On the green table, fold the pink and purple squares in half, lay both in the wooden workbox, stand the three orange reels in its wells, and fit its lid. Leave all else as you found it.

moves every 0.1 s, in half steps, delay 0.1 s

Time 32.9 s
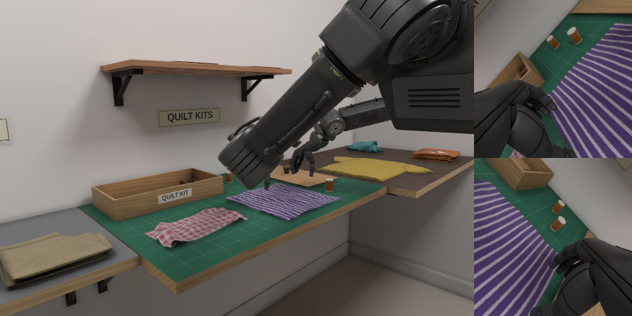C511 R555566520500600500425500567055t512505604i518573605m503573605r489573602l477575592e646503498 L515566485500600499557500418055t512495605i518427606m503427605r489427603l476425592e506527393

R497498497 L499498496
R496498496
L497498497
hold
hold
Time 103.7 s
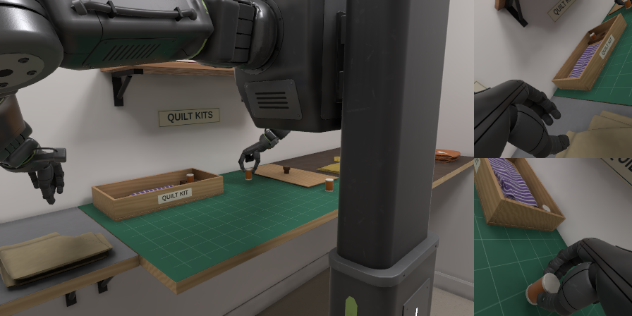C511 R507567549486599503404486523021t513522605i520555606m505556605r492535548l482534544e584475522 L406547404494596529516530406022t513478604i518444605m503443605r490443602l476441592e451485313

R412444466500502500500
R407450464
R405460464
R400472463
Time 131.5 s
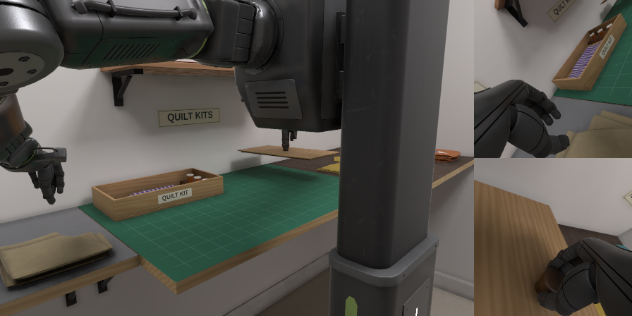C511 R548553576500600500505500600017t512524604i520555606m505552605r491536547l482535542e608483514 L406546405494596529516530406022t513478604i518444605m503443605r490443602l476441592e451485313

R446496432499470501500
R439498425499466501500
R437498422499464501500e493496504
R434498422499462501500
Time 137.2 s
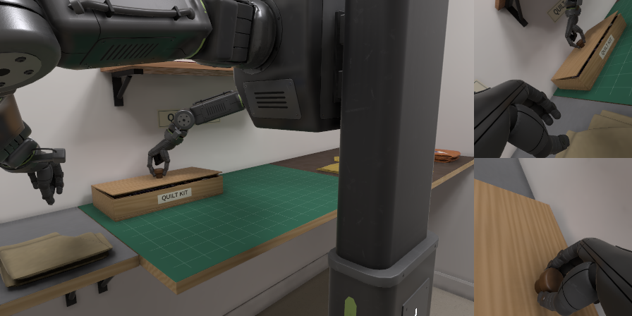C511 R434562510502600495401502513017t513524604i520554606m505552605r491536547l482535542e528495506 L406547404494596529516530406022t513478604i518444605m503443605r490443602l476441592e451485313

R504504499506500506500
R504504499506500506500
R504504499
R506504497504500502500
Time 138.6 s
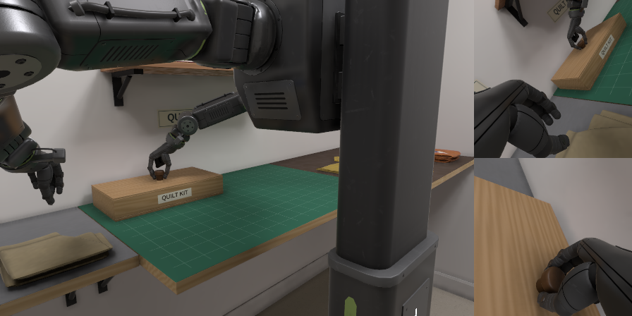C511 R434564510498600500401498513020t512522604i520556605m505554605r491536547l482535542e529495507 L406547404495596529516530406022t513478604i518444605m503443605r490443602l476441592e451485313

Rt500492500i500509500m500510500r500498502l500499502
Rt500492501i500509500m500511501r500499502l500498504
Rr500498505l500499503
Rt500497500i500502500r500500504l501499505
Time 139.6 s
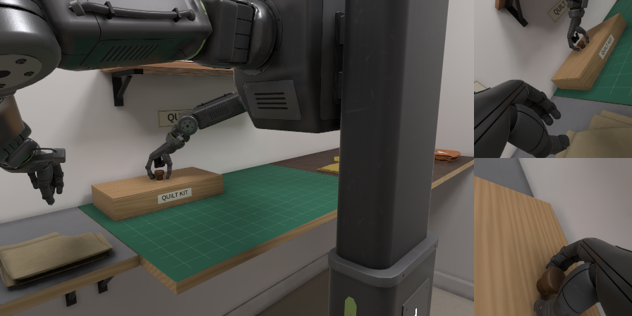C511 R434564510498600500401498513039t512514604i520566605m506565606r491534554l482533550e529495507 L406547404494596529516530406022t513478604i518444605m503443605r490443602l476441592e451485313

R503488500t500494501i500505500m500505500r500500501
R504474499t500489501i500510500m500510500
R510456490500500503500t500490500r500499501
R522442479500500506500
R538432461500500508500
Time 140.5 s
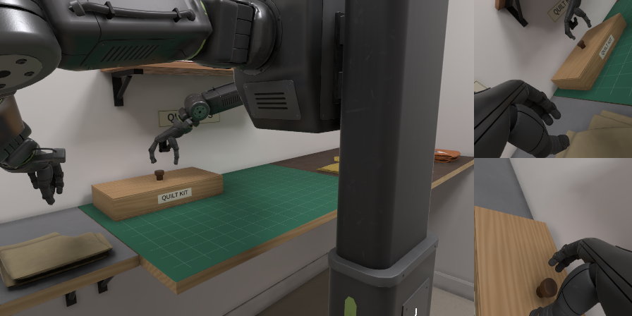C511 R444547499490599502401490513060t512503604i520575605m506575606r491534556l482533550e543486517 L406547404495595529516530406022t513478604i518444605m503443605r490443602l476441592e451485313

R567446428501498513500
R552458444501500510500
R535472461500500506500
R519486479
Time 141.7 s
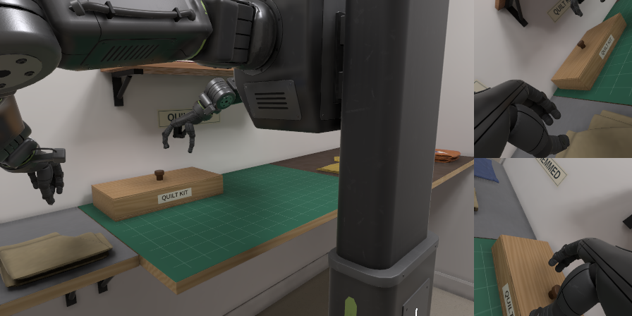C511 R455537485481598502403481513060t512503604i520575605m506575606r491534556l482533550e551486520 L406547404494596529516530406022t513478604i518444605m503443605r490443602l476441592e451485313

hold
hold
hold
hold
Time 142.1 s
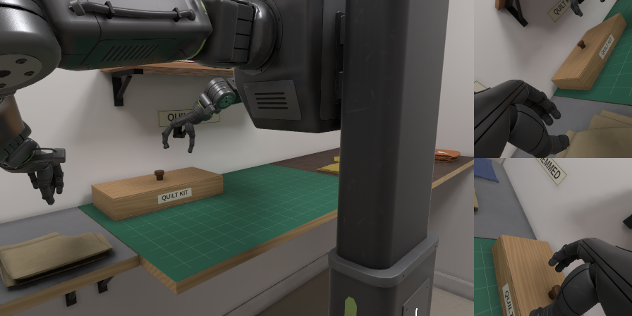C511 R455537485481598502403481513060t512503604i520575605m506575606r491534556l482533550e551486520 L406547404494596529516530406022t513478604i518444605m503443605r490443602l476441592e451485313

done
